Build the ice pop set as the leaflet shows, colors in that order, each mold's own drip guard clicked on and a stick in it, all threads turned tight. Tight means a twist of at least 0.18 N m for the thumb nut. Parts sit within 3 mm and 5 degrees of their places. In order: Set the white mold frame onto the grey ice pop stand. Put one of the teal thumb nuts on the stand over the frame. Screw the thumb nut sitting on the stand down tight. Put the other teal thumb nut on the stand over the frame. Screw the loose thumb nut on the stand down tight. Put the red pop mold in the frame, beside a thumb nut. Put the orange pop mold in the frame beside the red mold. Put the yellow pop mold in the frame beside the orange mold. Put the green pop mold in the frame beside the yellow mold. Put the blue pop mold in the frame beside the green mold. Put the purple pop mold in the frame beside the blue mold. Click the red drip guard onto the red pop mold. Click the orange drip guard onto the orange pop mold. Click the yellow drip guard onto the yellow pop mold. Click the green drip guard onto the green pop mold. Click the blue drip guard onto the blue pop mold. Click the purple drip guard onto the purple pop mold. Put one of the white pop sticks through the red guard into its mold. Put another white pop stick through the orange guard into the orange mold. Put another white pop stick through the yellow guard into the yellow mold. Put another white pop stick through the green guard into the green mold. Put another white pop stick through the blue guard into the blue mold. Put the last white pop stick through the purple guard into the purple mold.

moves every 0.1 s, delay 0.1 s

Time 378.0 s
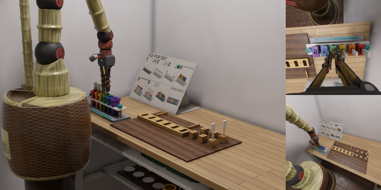C517 R453661816501600500441501581007e423503768

hold
hold
hold
hold
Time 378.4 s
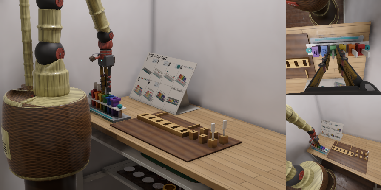C517 R453661816501600500441501581022e423503768

R499496498
R499490498
R500482498500500500508
R502474496
R510472489
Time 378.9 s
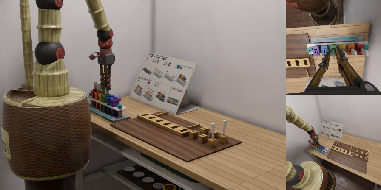C517 R453656816501600500441501581022e420500764

R521477478
R532485468
R539493463
R541498460
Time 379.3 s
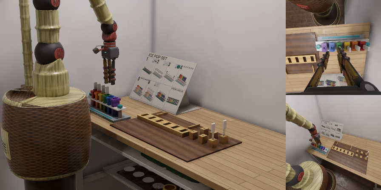C517 R462648807500600500441500581030e421497755

R542501459
R542502458
R542502457499499499500
R542503456
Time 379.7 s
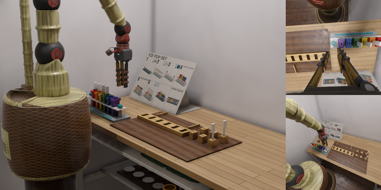C517 R479649791499600501441499581030e429498750

R543503457
R543503457
R543503458
R543503457
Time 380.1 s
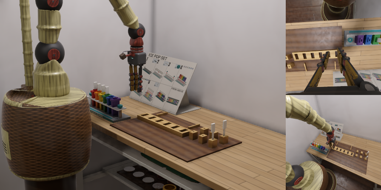C517 R497650774499600501440499580030e438500745

R543503457
R542503457
R542503458499499499500
R543503458
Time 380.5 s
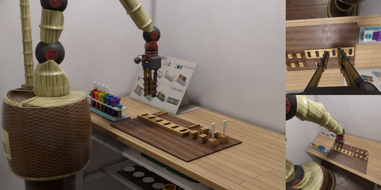C517 R514652757499600501440499580030e449504739

R543503458
R543503458
R543503458
R543503458
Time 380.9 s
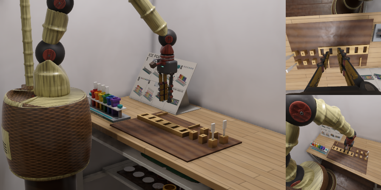C517 R531654741499600501440499580030e460510732

R543503458
R542503459
R542503459499499499500
R542503460
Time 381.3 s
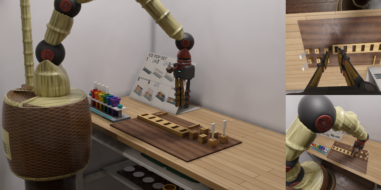C517 R549655724499600501440499580030e471518724

R541504460
R538504463
R534504466
R528505472
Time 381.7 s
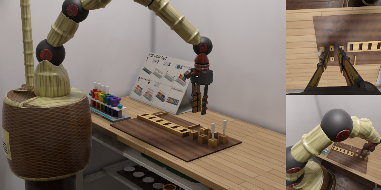C517 R566657708499600501439499579030e481528717

R522506478
R515506486
R508505492
R503504497
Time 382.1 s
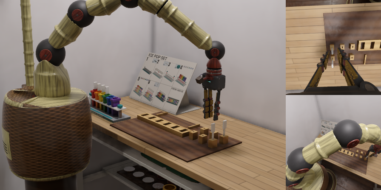C517 R574660699499600501439499579030e486534713

hold
R499499500
hold
hold
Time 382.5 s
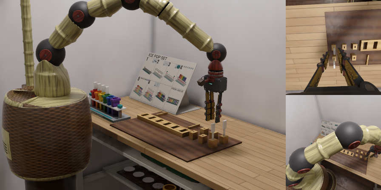C517 R575662698500600500439500579030e487535713

hold
hold
R498498503
hold
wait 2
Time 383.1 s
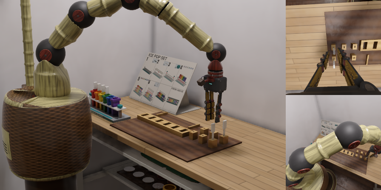C517 R575661699500600500439500579030e487535713

hold
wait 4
R498503501500500500496
R499509502
R499517502
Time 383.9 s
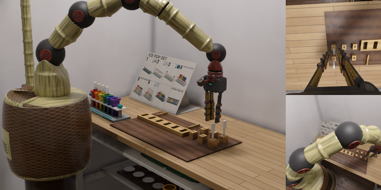C517 R575664699500600500439499579030e487536713

R499519501
R498516501
R499508500500499499500
R499502500
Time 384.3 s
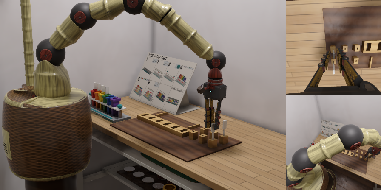C517 R575670700500600500439499579026e490540713

hold
hold
hold
R499498501500500500474
hold
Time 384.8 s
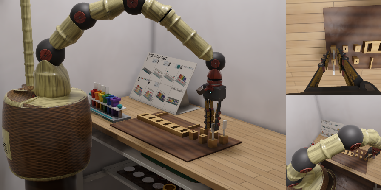C517 R575671700500600500438500579026e490540713

hold
hold
hold
hold
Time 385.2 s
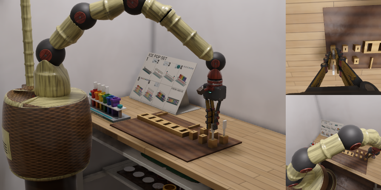C517 R575671700500600500438500579008e490540713

hold
hold
hold
hold
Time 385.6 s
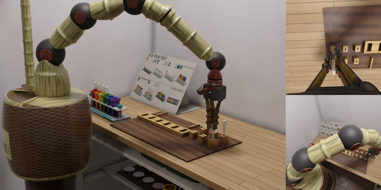C517 R575671700500600500438500579007e490540713

R499495500
R499490500
R499482500
R498475501
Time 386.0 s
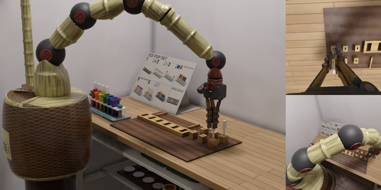C517 R575668699500600500438500579007e489538713

R495473503
R490477508
R482482516
R473484525
